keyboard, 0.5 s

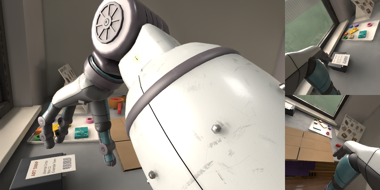R 237 203 905, 0 100 0, -99 0 16, 119, tips 21 -14 152, 30 130 154, 6 130 154. L -113 200 318, 0 100 0, 91 0 -41, 119, tips 21 13 152, 30 -130 154, 6 -130 154. Base. Camera 1177, 2 25 97, 100 -7 0

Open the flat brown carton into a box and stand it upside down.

B 7 -90 6.4
